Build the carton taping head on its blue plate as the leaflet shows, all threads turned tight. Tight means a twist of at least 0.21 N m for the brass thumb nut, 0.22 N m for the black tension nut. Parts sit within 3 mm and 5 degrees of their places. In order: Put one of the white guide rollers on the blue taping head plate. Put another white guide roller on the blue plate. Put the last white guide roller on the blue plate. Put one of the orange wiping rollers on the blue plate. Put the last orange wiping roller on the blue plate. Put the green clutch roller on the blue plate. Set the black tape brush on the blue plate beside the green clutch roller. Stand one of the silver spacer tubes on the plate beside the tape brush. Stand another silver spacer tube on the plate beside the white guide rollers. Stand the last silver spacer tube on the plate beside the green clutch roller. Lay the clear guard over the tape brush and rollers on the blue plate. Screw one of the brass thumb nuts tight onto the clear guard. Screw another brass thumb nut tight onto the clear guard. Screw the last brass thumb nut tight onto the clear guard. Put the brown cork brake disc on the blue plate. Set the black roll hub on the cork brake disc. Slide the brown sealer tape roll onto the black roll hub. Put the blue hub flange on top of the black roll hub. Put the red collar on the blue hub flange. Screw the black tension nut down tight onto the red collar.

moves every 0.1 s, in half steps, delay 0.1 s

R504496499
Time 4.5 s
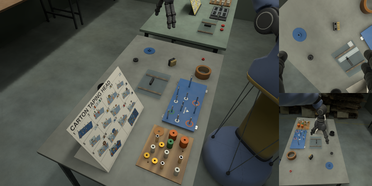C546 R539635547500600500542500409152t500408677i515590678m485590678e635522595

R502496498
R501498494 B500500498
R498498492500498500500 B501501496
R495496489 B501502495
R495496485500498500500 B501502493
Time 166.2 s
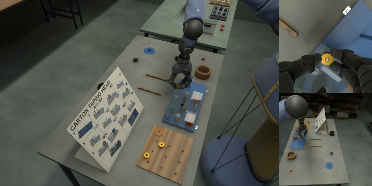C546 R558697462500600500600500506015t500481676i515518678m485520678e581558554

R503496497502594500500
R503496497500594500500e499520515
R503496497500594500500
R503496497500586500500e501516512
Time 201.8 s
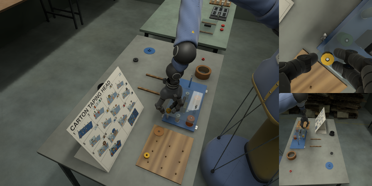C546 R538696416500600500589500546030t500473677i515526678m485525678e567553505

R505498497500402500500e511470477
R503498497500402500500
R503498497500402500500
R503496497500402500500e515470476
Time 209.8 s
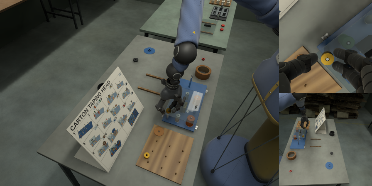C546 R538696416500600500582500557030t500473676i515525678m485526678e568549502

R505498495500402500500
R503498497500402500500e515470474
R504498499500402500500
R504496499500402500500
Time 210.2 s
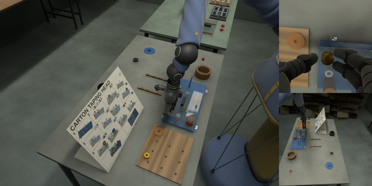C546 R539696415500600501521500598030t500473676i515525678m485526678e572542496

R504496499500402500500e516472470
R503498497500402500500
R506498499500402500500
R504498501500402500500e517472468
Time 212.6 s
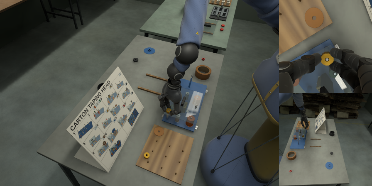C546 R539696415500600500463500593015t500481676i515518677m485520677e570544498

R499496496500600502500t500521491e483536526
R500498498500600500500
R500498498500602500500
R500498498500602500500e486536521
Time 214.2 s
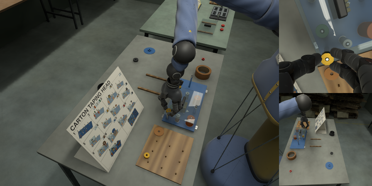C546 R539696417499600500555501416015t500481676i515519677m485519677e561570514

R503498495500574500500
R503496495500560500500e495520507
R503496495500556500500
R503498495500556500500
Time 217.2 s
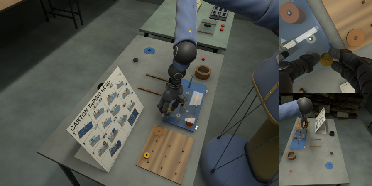C546 R540696416499600500422499438021t500477677i515517677m485525678e561571515

R498498502502408500500t500497500i500510501m500500501e508472488
R500496498500406500500i500506501m500499500
R500498498500406500500i500502501e508472488
R500498498500408500500i500499501
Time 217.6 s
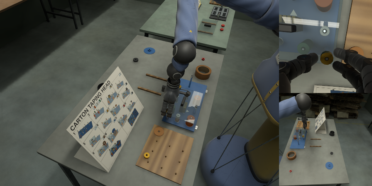C546 R539696417500600500480500402030t500473676i515527678m485526678e563564512

R500498498500408500500e509470486
R500498498500408500500i500499500
R499496496500408500500
R500496498500422500500e507478486
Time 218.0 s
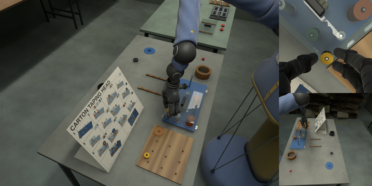C546 R539697417500600501548501412030t500473676i515526678m485526678e565558508

R502498498500458500500
hold
hold
Rt500502500i500497500m500498500
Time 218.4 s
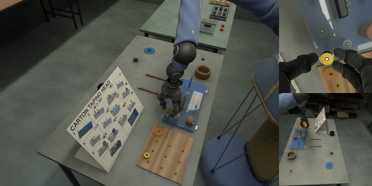C546 R539696417500600500570500429030t500473676i515525678m485526678e566556507

R502496500t500504500i500495500m500495500
R502496500500502502500t500504500i500495500
R502496498500504502500t500504500i500495500m500495500
R502498498500508500500t500504500i500499499m500495500
R502498498500514500500t500504500i500500499m500495500
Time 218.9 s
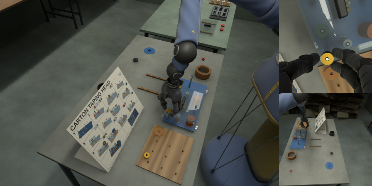C546 R539696417499600500568501427021t500478676i515521679m485521678e566556508

R502498500500530500500t500502499i500496499m500498499
R504498499500546500500t500510496i500489497m500492497
R504498499500550500500t500515494i500485496m500488495e494520510
R504498499500548500500i500488496
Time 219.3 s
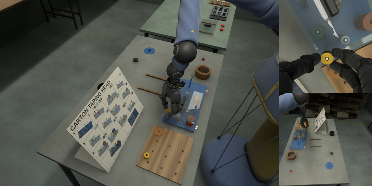C546 R539696417499600500547501412017t500480676i515519678m485519678e565559510

R504498499500546500500t500515494i500488496m500489496
R502498498500546500500t500517493i500488495m500487495
R502498498500544500500t500518492i500487495m500484494e495514503
R500498498500544500500t500519491m500482493
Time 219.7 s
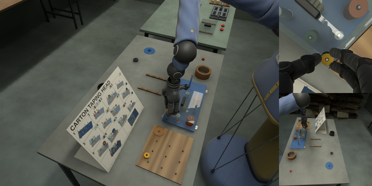C546 R540696417500600500514500401015t500481676i515516677m485520678e564562512

R499498496500546500500
R497498497500548502500i500490496
R497498497500546502500
R496498499500544500500i500493497m500479492e497512505
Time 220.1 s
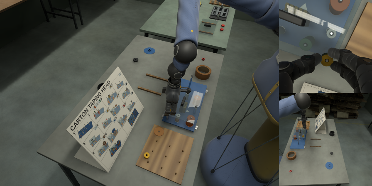C546 R540696417499600500481500402013t500481675i515512676m485522678e562566513

R494498499500528500500
hold
hold
R494496499500524500500
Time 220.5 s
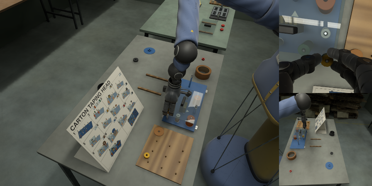C546 R541696417500600500466500406013t500481675i515512676m485522678e562566513

R496496499500548500500
R496498499500556502500
R496498499500554502500i500495498m500478491e495516505
R496498501500534502500
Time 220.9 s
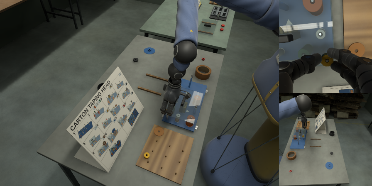C546 R541696416500600500438500422012t500482675i515511675m485522678e561570514

R495498503500514500500i500499499m500477490
hold
Ri500500501m500476490
Rt500514494m500482493
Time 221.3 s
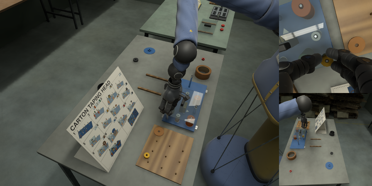C546 R541696416500600500430500429011t500482675i515510675m485522678e561570515

R495500503502500502500t500505498i500500501m500494498
R495498503t500499500i500501500m500501500
R495486503t500498500i500502500m500502500
R494474499500498502500t500497500i500504500m500503500
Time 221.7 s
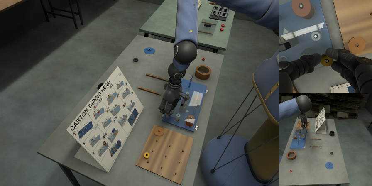C546 R540695416500600500430500428015t500480675i515510675m485524679e561569515

R486462483500486502500t500496500i500505500m500504500
R477456460500470502500t500495501i500512501m500502500
R474468444500446500500t500496501i500512502e502468442
R473482442500424500500t500497501e502472434
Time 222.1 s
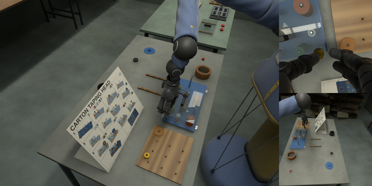C546 R536688410500600500449500414026t500475676i515521676m485527679e562563507

R472490445500416502500t500497501i500505502e500478436
R472494449498416502500e503480438
R473496451500416500500e503482438
R474496448500416500500i500501500e504482436
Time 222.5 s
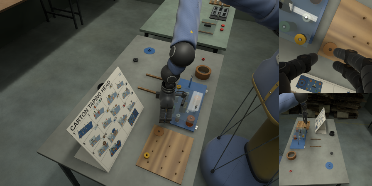C546 R529687398500600500511500401031t500473677i515526678m485527679e563558493

R474496446498416502500e508480433
R474498446498416502500e510482432
R474496448498418502500e509486430
R472498449500418500500e511488428
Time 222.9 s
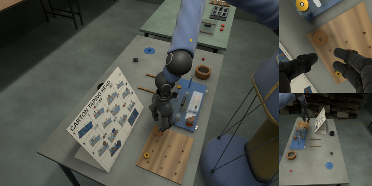C546 R523686387500600500568500426031t500472677i515526678m485527679e566553478

R472502449500416500500e514490423
R474504448498416502500e516490425
R476506448498416502500e516494425
R475510450498416502500e516500423
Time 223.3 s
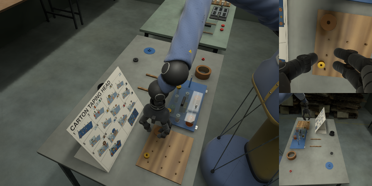C546 R517688375501600500598499481031t500472677i515526678m485527679e570550460

R475514452498416502500e516506425
R478520454498418500500e513516428
R478528456498420502500e495542448
R479538460498424502500e479566468
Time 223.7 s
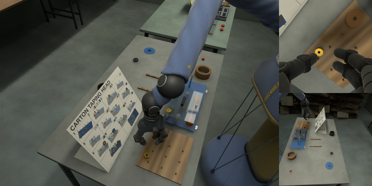C546 R511693365501600500590499543031t500472677i515526678m485527679e572553446

R486544472498446502500e474568483
R492542483498470502500e476560493
R500530492500486502500e480550500
R502518498
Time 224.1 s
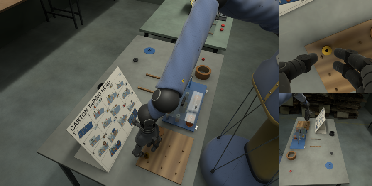C546 R509701361500600500575500566031t500472677i515526678m485527679e569563443

hold
hold
R504498501
hold
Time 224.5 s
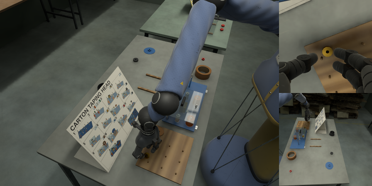C546 R509703361500600500575500567031t500472677i515526678m485527679e567567443

hold
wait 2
R503496503
hold
hold
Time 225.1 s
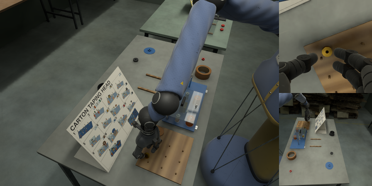C546 R509703361500600500575500567031t500472677i515526678m485527679e567566444

R500498500
hold
R502504500e493518504
R502516502e484536510
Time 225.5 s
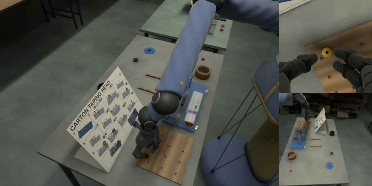C546 R509703361500600500575500567031t500472677i515526678m485527679e567567444

R502528502e478552513
R500536500e479558509
R502536500e482556510
R504526499e487544505
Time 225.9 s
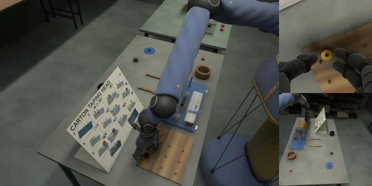C546 R509710361500600500575500567031t500472677i515526678m485527679e562578447

R502514502500500500500e491530506
hold
hold
Rt500504500i500497500m500496500
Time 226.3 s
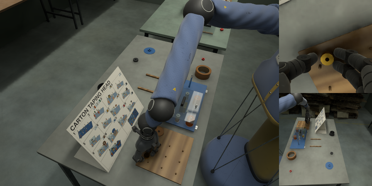C546 R509713361500600500575500567031t500472677i515526678m485527679e561581448

Rt500505500i500495500m500494500
R502498500t500505500i500495500m500494500
Rt500505500i500495500m500494500
Rt500505500i500495500m500494500
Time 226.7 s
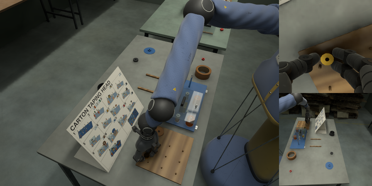C546 R509713361500600500575500567022t500477677i515522678m485521679e561581448

Rt500501500i500495500m500497500
Rt500503499i500498499m500497499
Rt500508497i500495498m500493497
Rt500514495i500492497m500490496
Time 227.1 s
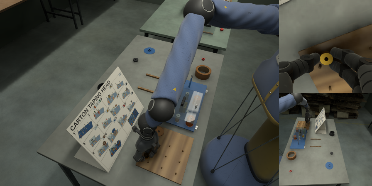C546 R509713361500600500575500567019t500478677i515519678m485519679e561581448

Rt500515494i500491497m500489496
Ri500490496m500489496
Rm500488496
hold
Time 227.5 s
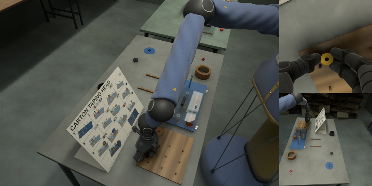C546 R509713361500600500575500567016t500480676i515519678m485519678e561581448

hold
R502484500e497508505
R502468502e495508513
R508442507500494500500e498486519
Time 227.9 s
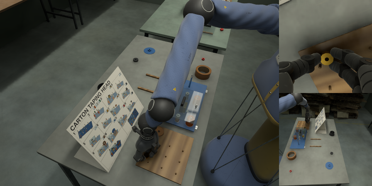C546 R509711361500600500575500566016t500480676i515519678m485519678e561581450

R515420513500484500500e507452523
R537410531500460500500e514420538
R559416553500436500500e519404559
R574434568500422500500
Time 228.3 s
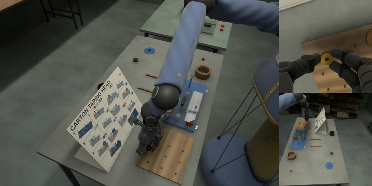C546 R514695366499600500558500581016t500480676i515519678m485519678e564564460

R582452576500416498500
R587470581502414498500
R589480581502414498500
R593488580502414498500
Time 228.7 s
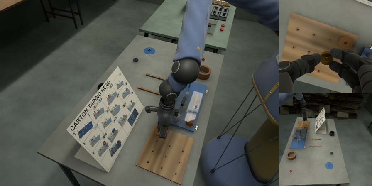C546 R532686383499600500499500600016t500480676i515519678m485519678e570546476

R594494582502414498500
R594498582502414498500e531446559
R592498582500414498500e534448554
R591500580499414496500e534454552
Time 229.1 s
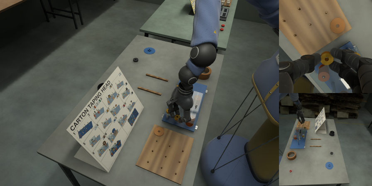C546 R552685401499600500438499579016t500480676i515519678m485519678e577533489

R591502580502418498500
R586502575502428498500
R580504568502442498500
R563506554502466498500
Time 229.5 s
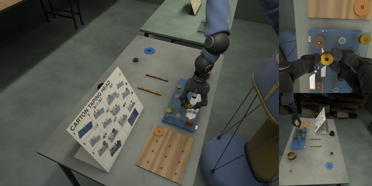C546 R571686418499600500405499532016t500480676i515519678m485519678e584525500

R543508538502486498500
R525508521
R514506509
R508502500500500500500
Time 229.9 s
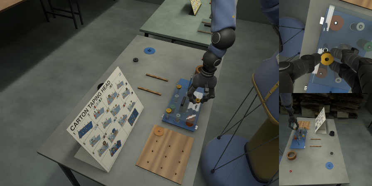C546 R579688426500600500402500521016t500480676i515519678m485519678e585525504

hold
hold
hold
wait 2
R501500496
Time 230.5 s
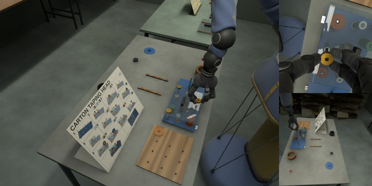C546 R579688426500600500402500521016t500480676i515519678m485519678e585525504

hold
hold
hold
R502506498e496504493
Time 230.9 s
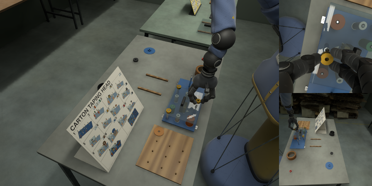C546 R579688426500600500402500521016t500480676i515519678m485519678e584525504

R502514498502500500500
R501518496
R499518496
R500518498
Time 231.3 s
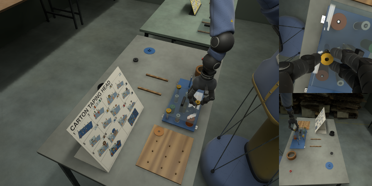C546 R579692426500600501402500521016t500480676i515519678m485519678e582527501

R502516498
R503514497
R502510498500502502500
R502504498500516502500
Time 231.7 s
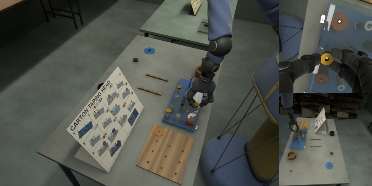C546 R579696426500600501402500521016t500480676i515519677m485518678e580530500

R502500498500534500500
R501500496500560500500e492512508
R501500496500582500500
R499500496500592500500e490518512
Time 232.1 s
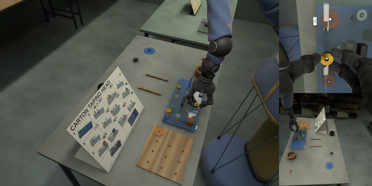C546 R579696425500600500420499559016t500480676i515519677m485518678e579532501

R499500496500594500500
R499500496500596502500
R499500496500598500500e489522515
R497500497500598500500
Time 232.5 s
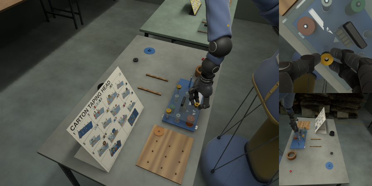C546 R578696425500600500479500598016t500480676i515519677m485518678e577535504

R497500497500598500500
R498500498500600500500e491520514
R498500498502600502500
R498500498502598502500
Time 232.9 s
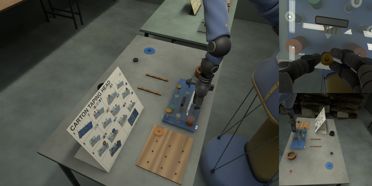C546 R578696425500600501550499586016t500480676i515519677m485518678e575539507

R498500498500598502500e488524521
R498500500500600500500e492520518
R498500500500598500500
R498500500500596502500e492520518
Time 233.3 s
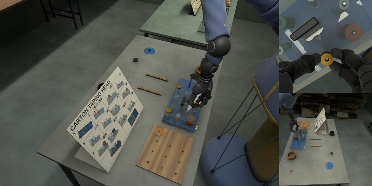C546 R578696426500600500595500530016t500481676i515519677m485519678e573543511

R500500502500594502500
R500500502502594502500e491518514
R500500502502594500500
R502500502500594502500e493518514
